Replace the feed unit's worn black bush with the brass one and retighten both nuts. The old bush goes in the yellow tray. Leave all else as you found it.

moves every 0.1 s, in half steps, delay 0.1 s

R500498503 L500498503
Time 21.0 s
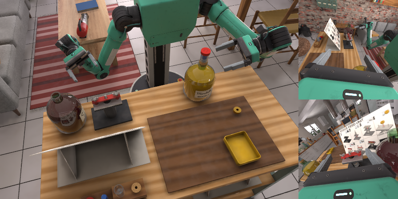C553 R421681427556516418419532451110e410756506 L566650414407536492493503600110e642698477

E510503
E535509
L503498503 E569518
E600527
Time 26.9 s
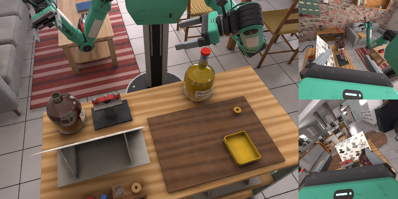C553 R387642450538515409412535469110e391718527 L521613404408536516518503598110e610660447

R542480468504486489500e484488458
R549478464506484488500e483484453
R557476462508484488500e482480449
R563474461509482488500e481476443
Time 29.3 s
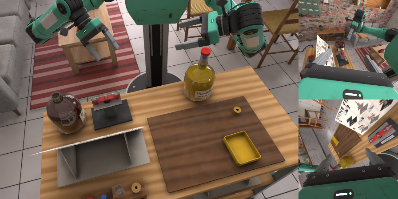C553 R454645415549578462426561528110e360651477 L521613404408536516518503598110e610660447

R461542490525536509500e479446517
R455540494523538509500e483452516
R452536495519538510500e484454518
R448536498518538508500e488460517
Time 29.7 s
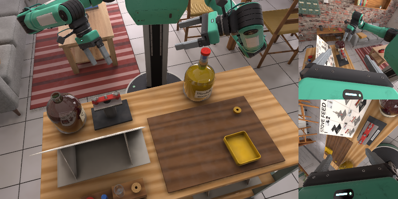C553 R446654413533588465434548558110e356640481 L521613404408536516518503598110e610660447

R449532499516536507500e486470520
R449530501513534505500e490470519
R451526501513532503500e488472519
R456522504511530504500e491480514
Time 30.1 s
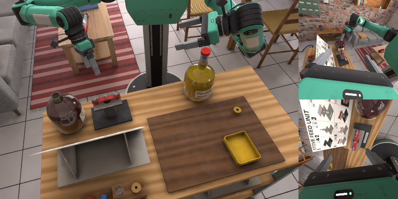C553 R435661412520593469450537578110e352633486 L521613404408536516518503598110e610660447

R458520505509528504500e493484514 Le498502498
R464518504507524503500e495484513
R468516505507520503500e494490512
R475510506505516503500e497492507
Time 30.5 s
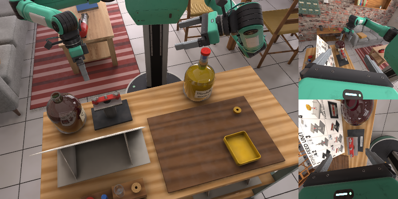C553 R426666412513595472466531589110e351630490 L521613404408536516518503598110e610660447

R482508504504512501500e500492502
R489504505502508502500
R495500503
hold
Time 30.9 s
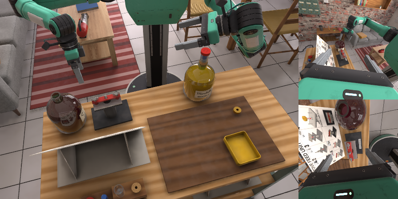C553 R422668413509596474473528592110e350629491 L521613404408536516518503598110e610660446

R500498502500500500500
hold
hold
R503498503
R503498503500500500486
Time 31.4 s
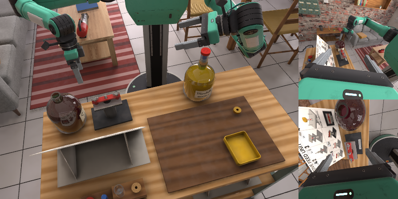C553 R422668413509596474473528592110e350629491 L521613404408536516518503598110e610660446

R508510498504500501500
R514526489511500504479
R520542481516500507500
R528554477520500508479
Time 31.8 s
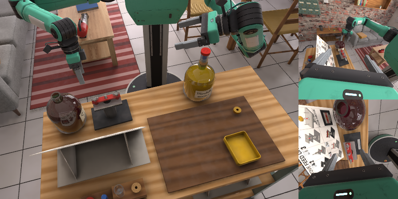C553 R424674410507598481472521594075e353630485 L521613404408536516518503598110e610660446

R530558477520500508500
R528556477520500508487
R524548480518500508500
R519538485516500507500
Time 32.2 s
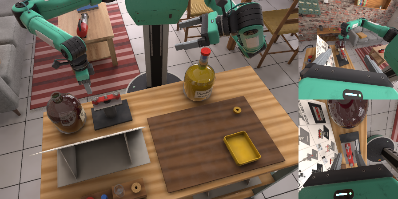C553 R430686405501600496472504596042e361633472 L521613404408536516518503598110e610660446

R512524491e522502470
R505508497502500502500
hold
hold
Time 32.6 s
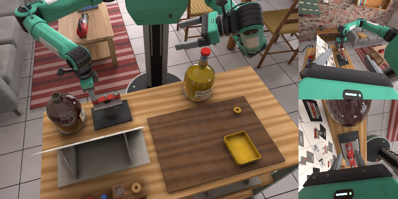C553 R431689403500600500472500596042e364633468 L521613404408536516518503598110e610660447

hold
hold
hold
hold
hold
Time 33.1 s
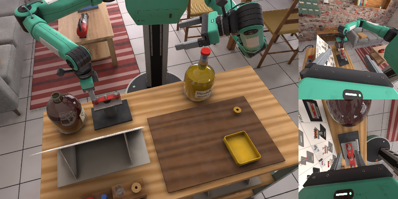C553 R431689403500600500472500596042e364633468 L521613404408536516518503598110e610660447

hold
R501496504
R501494506
hold
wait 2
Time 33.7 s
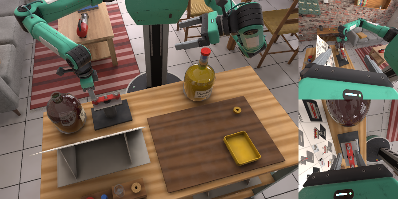C553 R431688404500600500472500596042e364632469 L521613404408536516518503598110e610660447

R499518504
R499538506
R499544506
R499540504
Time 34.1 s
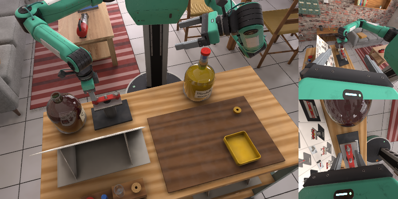C553 R431695404500600500472500596042e363635469 L521613404408536516518503598110e610660447

R498536502
R501530504500502500460
R503516503500502500460
R502504502500500500464
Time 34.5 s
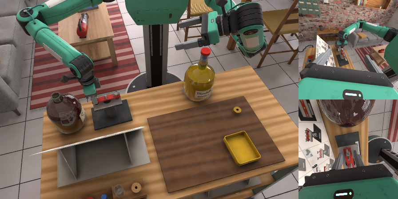C553 R431701404500600500472500596016e363638469 L521613404408536516518503598110e610660447

hold
R501498504500494500500
R501498504500462500500
R501498504500426500500
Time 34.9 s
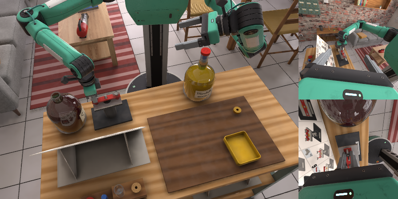C553 R431701404500600500462500592014e363638469 L521613404408536516518503598110e610660447

R501498504500400500500e502494498
R501498504500386500500
R501498504500380500500
R501498504500380502500
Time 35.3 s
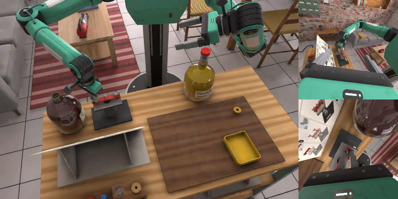C553 R431701404500600500407500537014e363637469 L521613404408536516518503598110e610660447

R501498504500380502500
R501498504502378502500e505492493
R503498503502378502500
R503498503500378502500
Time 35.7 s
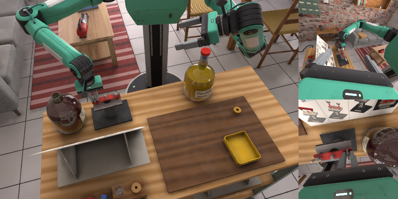C553 R431701404500600500413500450014e363636469 L521613404408536516518503598110e610660446

R503498503500378500500
R503498503502378500500
R503498503502378502500e503494495
R503498503500380502500
